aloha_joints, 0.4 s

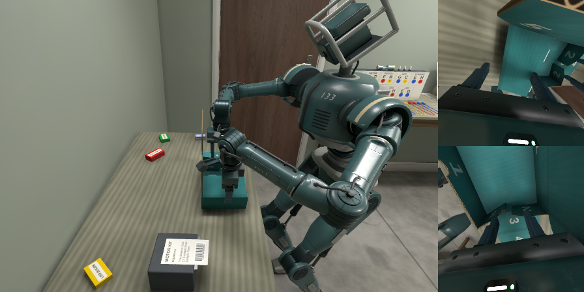R joints 73 35 -76 107 78 -97 -7, 428 -116 80, 0 1 -100, 97 -23 0, 53. L joints 70 37 -66 96 88 -90 42, 470 115 105, -6 -30 -95, -21 -93 30, 88. Torso joints 350. Base. Camera 682 750 635, -24 -84 -49, -97 26 2
[1.219, 0.651, -1.158, 1.674, 1.538, -1.577, 0.741, 0.80, 1.277, 0.614, -1.334, 1.865, 1.363, -1.685, -0.129, 0.49, 0.350, 0.000, 0.000, 0.000]

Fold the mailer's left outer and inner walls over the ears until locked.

[1.182, 0.642, -1.177, 1.663, 1.502, -1.542, 0.728, 0.80, 1.264, 0.614, -1.347, 1.853, 1.357, -1.678, -0.144, 0.50, 0.350, 0.000, 0.000, 0.000]
